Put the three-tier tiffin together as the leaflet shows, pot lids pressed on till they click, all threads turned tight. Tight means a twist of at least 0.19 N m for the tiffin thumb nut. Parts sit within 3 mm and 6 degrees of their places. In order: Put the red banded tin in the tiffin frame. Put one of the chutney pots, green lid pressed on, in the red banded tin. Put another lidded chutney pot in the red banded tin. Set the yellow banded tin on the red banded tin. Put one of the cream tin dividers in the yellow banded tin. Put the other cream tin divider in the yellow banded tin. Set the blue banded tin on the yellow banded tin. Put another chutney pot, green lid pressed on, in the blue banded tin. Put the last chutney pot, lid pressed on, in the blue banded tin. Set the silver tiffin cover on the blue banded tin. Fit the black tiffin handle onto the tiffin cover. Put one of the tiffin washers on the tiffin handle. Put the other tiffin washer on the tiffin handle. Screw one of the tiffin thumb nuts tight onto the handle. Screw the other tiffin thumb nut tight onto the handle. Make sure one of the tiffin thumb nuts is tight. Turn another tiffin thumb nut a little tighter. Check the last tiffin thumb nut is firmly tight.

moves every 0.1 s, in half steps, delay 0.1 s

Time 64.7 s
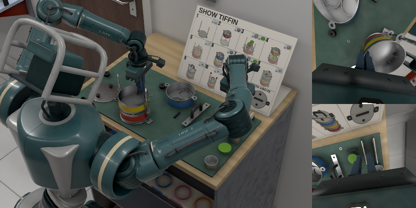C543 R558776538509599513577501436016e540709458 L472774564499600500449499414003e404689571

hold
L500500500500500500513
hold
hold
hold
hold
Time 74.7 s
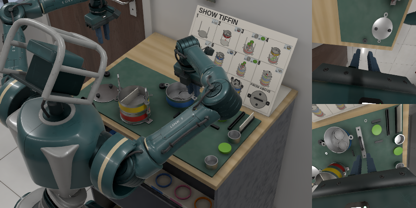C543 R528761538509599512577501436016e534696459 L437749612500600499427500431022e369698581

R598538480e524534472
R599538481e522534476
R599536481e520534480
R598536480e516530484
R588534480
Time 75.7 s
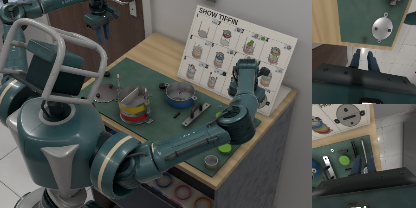C543 R566776531510599512577500436016e542710453 L437749612500600499427500431022e369698581

hold
hold
hold
R492510491
R486522483
R485536482
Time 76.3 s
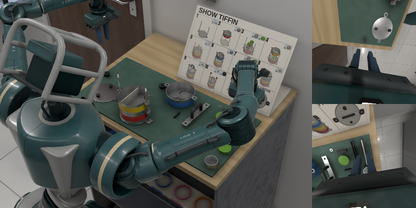C543 R565778530510599512577500436016e542710451 L437749612500600499427499431022e369698581

R486546483
R491542489
R497528497
R500514500
R500504500
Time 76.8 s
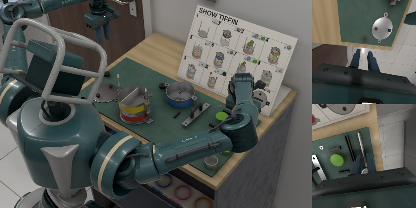C543 R563787527510599512577500436016e543713449 L437749612500600499427499431022e369698581

hold
R500500500502500499484
hold
R500500500500500500500
hold
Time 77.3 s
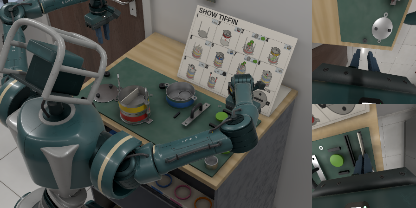C543 R563787527510599513577500436002e543713449 L437749612500600499427499431022e369698581

hold
hold
R500484500
R496464501
R477442504
R454430510e487460498
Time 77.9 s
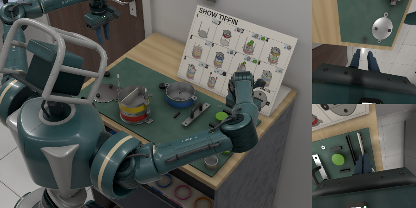C543 R561780528510599513577500436002e543710448 L437749612500600499427499431022e369698581

R429434515
R410448518
R406454519
R405456520
R403458519
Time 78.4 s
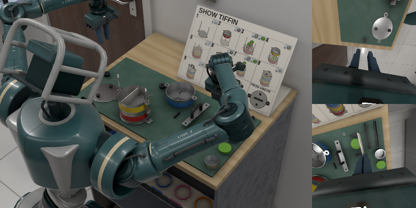C543 R540766531511599513577500436002e538700451 L437749612500600499427499431022e369698581

R405458520e475460529
R405458520e470458533
R405458520
R405458520
R405456520
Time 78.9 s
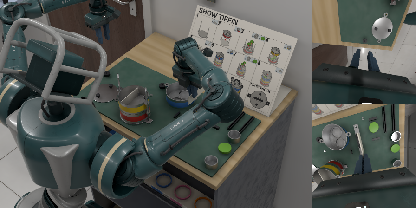C543 R514754537511599513577500436002e530690460 L437749612500600499427499431022e369698581

R403456519
R405458520
R409462519
R418466517e450470534
R431478514
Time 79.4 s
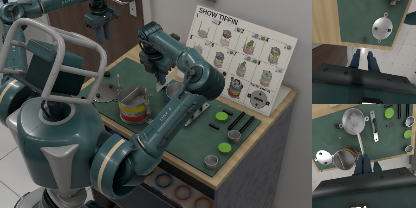C543 R486742542510599512577500436002e518681470 L437749612500600499427499431022e369698581

R442492512
R448512513
R449532511
R448558510
R451578510
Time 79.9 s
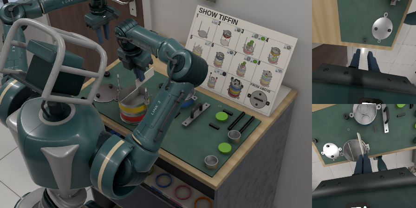C543 R471748545510599512577500436002e510680479 L437749612500600499427500431022e369698581

R465586508
R483580504
R496558501
R500534500
R500516500
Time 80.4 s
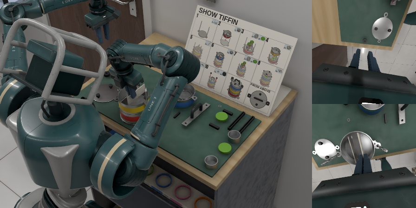C543 R466766546510599512577500436002e508685487 L437749612500600499427499431022e369698581

hold
R500500500
hold
hold
R500510500
R500522500
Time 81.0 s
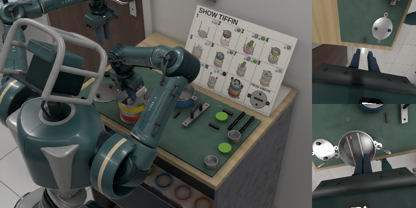C543 R466767546510599512577500436002e508686487 L437749612500600499427500431022e369698581

R500524500
R500520500
R500518500
R500514500
R500508500
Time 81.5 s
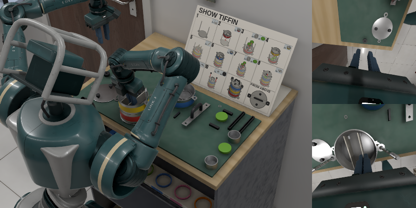C543 R466773546510599512577500436002e508688489 L437749612500600499427499431022e369698581

hold
hold
R500502500500500500511
hold
hold
hold
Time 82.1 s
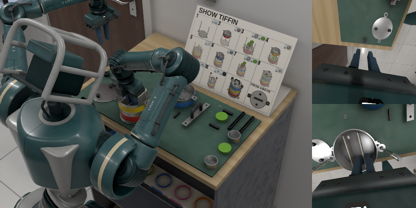C543 R466773546510599512577500436013e508688489 L437749612500600499427499431022e369698581

hold
hold
R500484500
R500464500e496482485
R502436499
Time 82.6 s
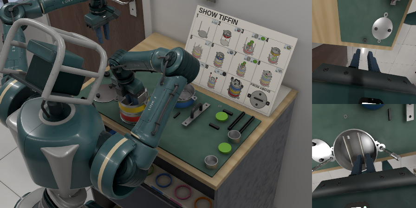C543 R466771546510599512577500436013e507686488 L437749612500600499427499431022e369698581

R503414497500500500540
R508410494500500500540
R512418492498500501538
R524444488
R536470480 L502502499
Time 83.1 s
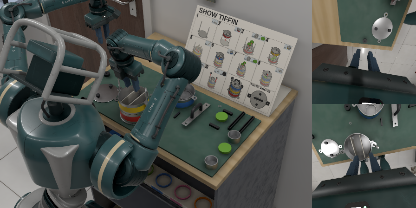C543 R469748544510599512577501436044e509680479 L437749612500600499427500431022e369698581

R546488474496500501500 L512506490
R551496473 L527510477
R551500473497500503500 L549518459
R551500473 L567524443e548488498
R548500473498500501500 L576528435500502500500e560486497
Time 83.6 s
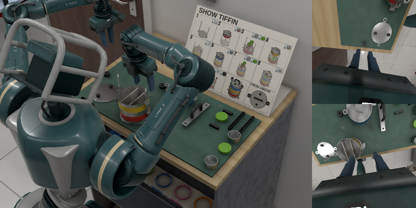C543 R481746538508599510577500436055e519682469 L445752606500600499427499431022e376697581

R548502473498500501500 L579530433
R555512469496500501500 L578530431500502500500
R567524464494500502500 L578530434
R577530458497500503500e539526444 L578530434
R583532453497500503500 L578530434
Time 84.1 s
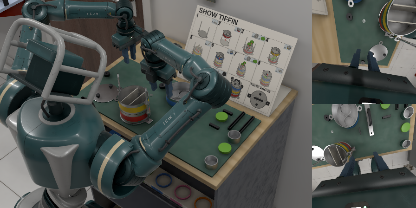C543 R497750529506600507577500437055e529687457 L467760588499600500426499432022e395696579

R585532452495500504500 L578530434499502498500e577504477
R586534453 L578530434
R586534453497500503500 L579530433500502500500
R585534452494500502500 L577528433
R588534452494502502500e517534449 L570526438
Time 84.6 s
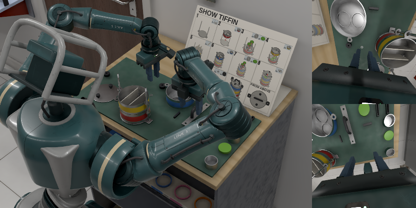C543 R520759516503600504577501437055e538698440 L489768569499600499426499433022e418699572

R585532455497502503500e513530450 L561524448
R576528457497500503500 L543516464
R566526463 L526510478
R547518476497500500500 L511504491
R527510485
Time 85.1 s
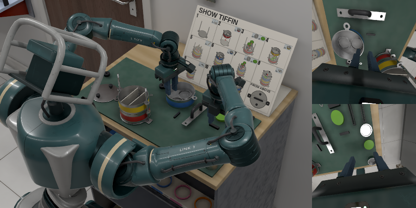C543 R542767505500600501577500436055e541706430 L501773559499600499426499433022e428703566

R510504494
R503502497 L498500501500502500500
R500500500498500501500
hold
R500500500500500500500
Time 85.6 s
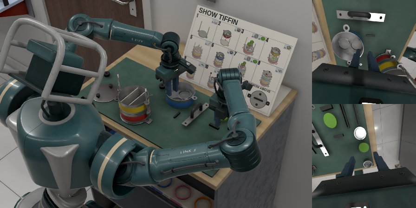C543 R544768504500600500577500436055e541707429 L501773559499600499425499434022e428703566

R500500500
R500502500 L500502500
R498514501 L500510503
R500530500 L495520507
R501548502e508526504 L491538511
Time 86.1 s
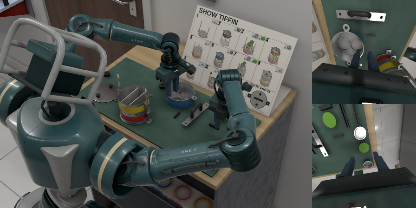C543 R543771504500600500577500436055e542708429 L501775560499600499425499434022e428704567

R501560502e510530505 L489552515
R500550500e507522502 L491556511
R500530500 L497548505
R500512500 L498534501
L500522500
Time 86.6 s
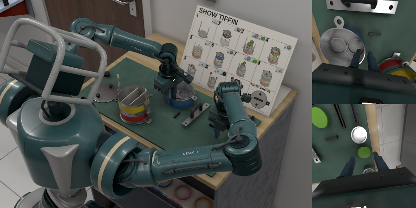C543 R544782504500600500577500436055e543713430 L499789562499600499425499434022e428710569

R500500500
L500502500
L500500500500500500478
hold
hold
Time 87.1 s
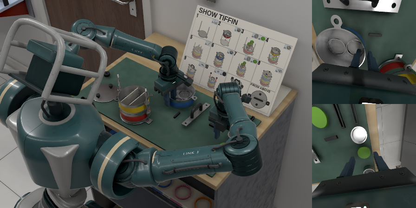C543 R544782504500600500577500436055e543713430 L499789562499600499425499434007e428710569

hold
hold
hold
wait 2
L500486500
L497468500
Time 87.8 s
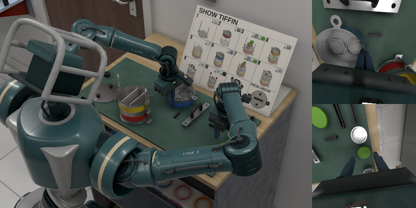C543 R544782504500600500577500436055e543713430 L499787562499600499425499434004e428710569

L488440495e480460498
L471422488e466444500
L459416482
L448418479
L442420478
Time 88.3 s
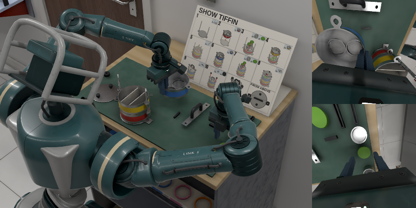C543 R544782504500600500577500436055e543713430 L489767557499600499425499434004e418697570

L441420477
L441422477
L441424477e442454494
L445428478
L449438480
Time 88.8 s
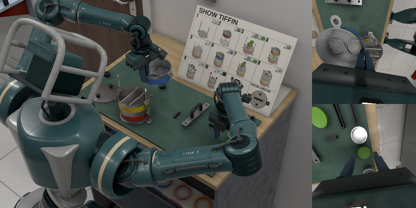C543 R544782504500600501577500436055e543713430 L475748552499600499425499434004e402685569

L452462480
L453484482
L453496482
L455500481
L459510482e466494500
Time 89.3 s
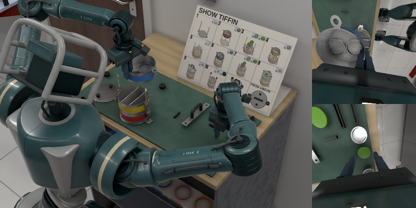C543 R544782504500600500577500436055e543713430 L462743546499600499425499434004e391682570

L463522484
L473542489
L486556496
L494548500
L497530500
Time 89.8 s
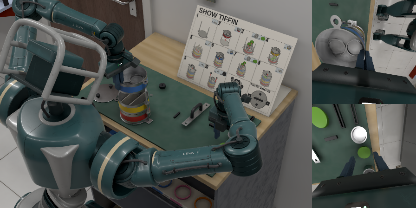C543 R544782504500600500577500436055e543713430 L455754544499600499425498434004e388684572

hold
L500502500
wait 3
L500502500
L500506500502500499500
L500508500
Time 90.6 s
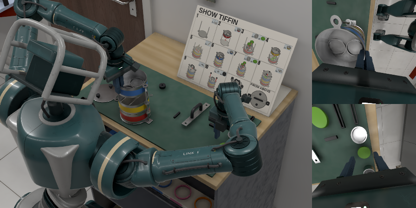C543 R544782504500600500577500436055e543713430 L455756544499600499425499434004e388684573

L500506500
L500506500
L500508500
L500510500
L500510500
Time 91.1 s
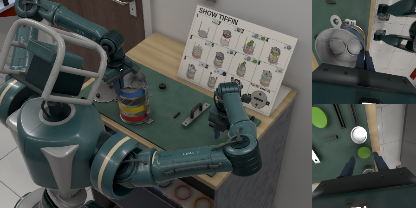C543 R544782504500600500577500436055e543713430 L455758544499600500425499434004e389685573

L500508500e503496497
L501508502
L501506502
L500504500
hold
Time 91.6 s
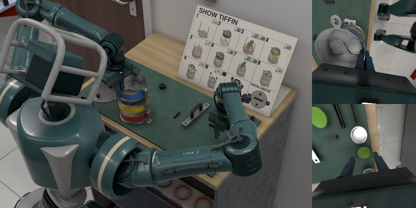C543 R544782504500600500577500436055e543713430 L455761544499600500425499434004e390685573

L499502498
hold
hold
L502500499
L502502499
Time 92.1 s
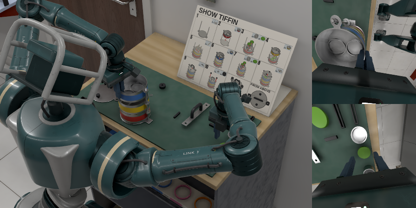C543 R544782504500600500577500436055e543713430 L455761544499600500425499434004e390685573

hold
L501502502
L500502503
hold
L498502501
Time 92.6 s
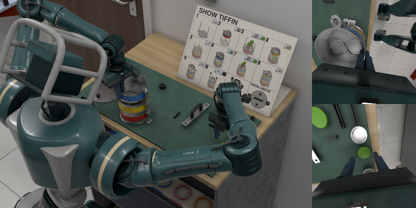C543 R544782504500600500577500436055e543713430 L455762544499600499425499434004e390685573

L500506500
L500510500
L500512500
L500510500
hold
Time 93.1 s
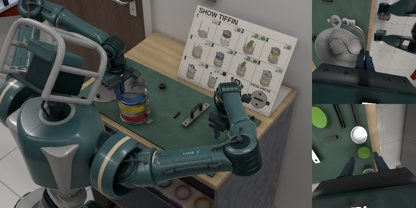C543 R544782504500600500577500436055e543713430 L455764544499600500425499434004e391686574

hold
L500500500500500500512
hold
hold
hold
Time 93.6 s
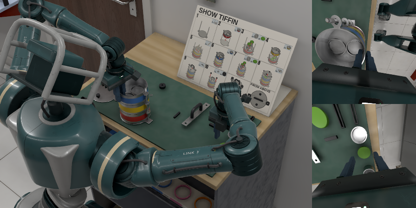C543 R544782504500600500577500436055e543713430 L455764544499600499425499434016e391686574

hold
hold
R500510500 L500486500
R499522498 L500468500
R499534498 L500444500
R500540500 L498430504e477480485
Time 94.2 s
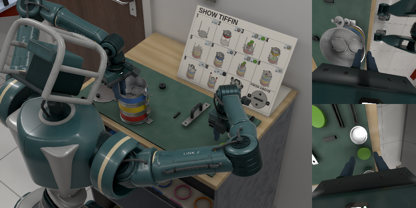C543 R543786504500600500577500436055e544714431 L455758544499600500425499434016e389685573

R500532500 L487436524500498500500e462486493
R500520500500500500477 L469454547500496500540e447502505
R498508501 L457476567500494500540e435516516
L452494580500494500540e432526518
R500500500 L449502582500494500540e433532517
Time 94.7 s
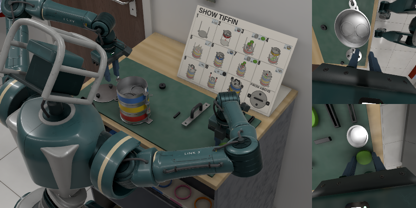C543 R543791504500600500577500436043e544716432 L445747560500600499428499431041e374686574

L448504584501494502540e435534513
L448502584501494502540e441534511
L449502582500494500540e444534508
L449504582500494500536e449534504
L448504581501492502500e454532502
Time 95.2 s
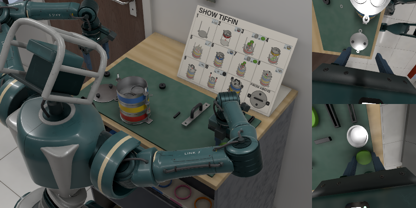C543 R543791504500600500577500436043e544716432 L432748580500600499432499427082e357696577

L454502573501494502500e464526501
L462502561501496502500
L475502542501496502500
L484500524
L493500511
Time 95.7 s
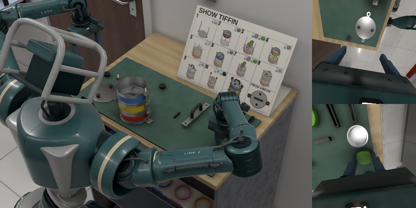C543 R543791504500600500577500436043e544716432 L423748594499600499435499424100e351701577

hold
hold
hold
R500488500 L500500500
R500474500
R495458494
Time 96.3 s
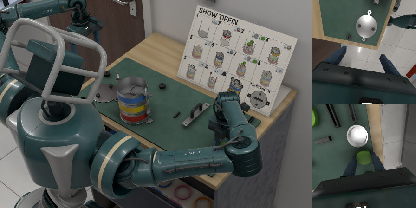C543 R543789504500600501577500436043e544715431 L423749594499600499435499424100e350701577

R487450485
R477462473
R468478462
R456484448
R448484439
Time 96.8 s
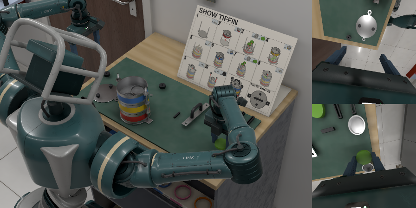C543 R538780497500600501577500436043e542715421 L423749595499600499435499424100e350701577

R451488442
R462490451e485512455
R473492465
R482496479
hold
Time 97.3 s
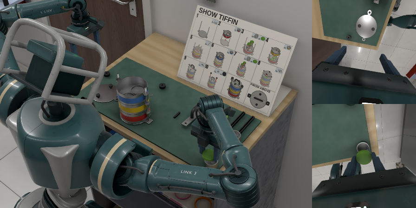C543 R527777484500600501577500436043e539719409 L423749594499600499435499424100e350701577

R499500498
hold
hold
hold
R505508506
R510518512
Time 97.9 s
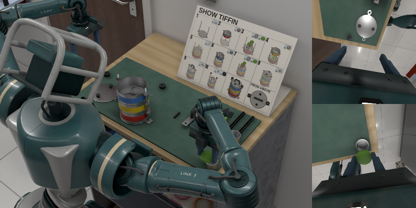C543 R527778484500600500577500436043e539719410 L423749594499600499435499424100e350701577

R517530520
R519536523e511508522
R510532515
R504524505
R500518500
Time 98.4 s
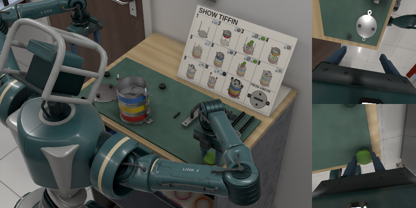C543 R530785488500600500577500436043e541720414 L423749594499600499435499424100e350701577

R500516500
R500520500
R500524500
R500524500
hold
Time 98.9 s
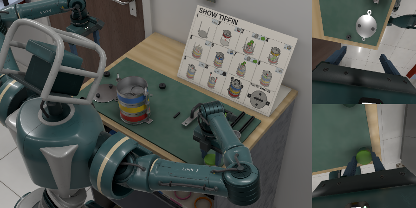C543 R530786488501600501577500436043e541720414 L422749594499600499435499424100e350701577

hold
R500496500
R500468500500500500500
R500438500
R497426500500500500500
R499442498
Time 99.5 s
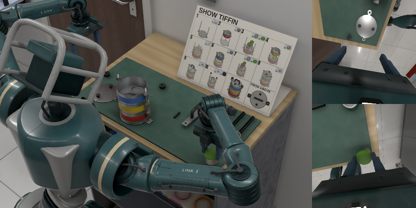C543 R530775488501600501577500436043e540718413 L423748594499600499435499424100e350702577

R500464500500500503500
R500484500
hold
hold
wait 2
R491494511
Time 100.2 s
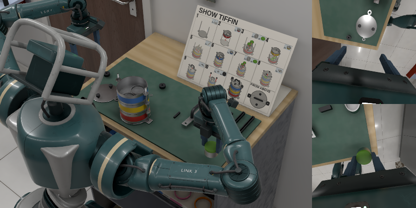C543 R530770488500600501577501436043e540717413 L423749594499600499435499424100e351701577

R478484527e505474527
R461472546e505456553
R448462562e504446573
R440458572
R439458573
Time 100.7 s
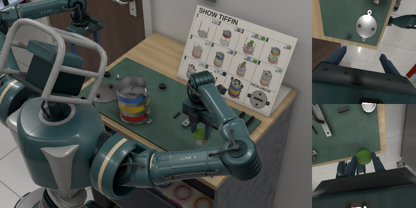C543 R517761503500600500577500436043e541706429 L423749594499600499435499424100e351701577

R439456573
R439456573
R439456573e472452584
R439458573
R437456574
